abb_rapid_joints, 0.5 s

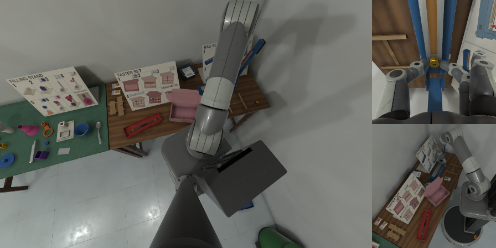R joints 46 52 -7 91 -19 36 -32, 408 -522 103, -8 -19 -98, 94 -35 -1, 25, tips 0 -24 175, 30 98 176, 0 24 178, -30 106 171. Torso joints 891. Camera -12 128 914, 31 -19 -93, -51 -86 0
MoveAbsJ [46.3,52.3,-7.4,91.1,-18.7,36.5,-31.8], vmax, fine, tool0;
g_MoveTo 25.4;
Set_thumb [0.0,-24.2,175.4];
Set_index [30.3,98.0,176.3];
Set_middle [0.0,24.5,177.7];
Set_ring [-30.3,106.3,170.7];
Set_torso [890.9];

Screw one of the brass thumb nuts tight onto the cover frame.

MoveAbsJ [59.8,49.5,6.6,97.2,-27.8,26.5,-65.1], vmax, fine, tool0;
g_MoveTo 7.4;
Set_thumb [0.0,-18.4,173.8];
Set_index [30.3,121.4,159.6];
Set_middle [0.0,15.0,174.6];
Set_ring [-30.3,118.8,161.9];
